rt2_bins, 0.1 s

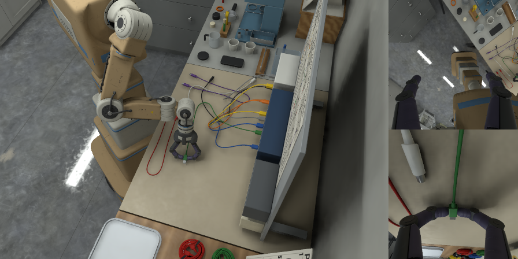R 29 -513 -1, -25 -28 -93, 74 -68 0, 12, tips 0 -15 129, 0 14 130. L 358 199 556, 0 0 -100, 0 -100 0, 126, tips 0 75 146, 0 -74 147. Base. Camera -298 -1099 1177, 31 48 -82, 82 -57 -3

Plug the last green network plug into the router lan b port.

0 128 128 128 128 128 128 255 128 134 126 128 120 123 128 128 128 128 128 128 0 128 128 128 128 128 128 128 128 128
